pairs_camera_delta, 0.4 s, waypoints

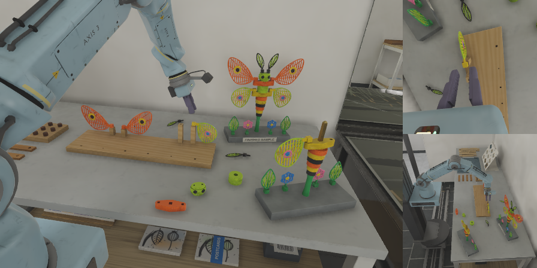R -32 -81 849, 34 87 37, -16 44 -88, 20. Base. Camera 464, 4 -89 -45

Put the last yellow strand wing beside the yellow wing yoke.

position x=-10 y=+8 z=+14 rotation rx=+0.2 ry=+0.0 rz=+0.1 | base forward=+0 left=+0 turn_left=+0.0
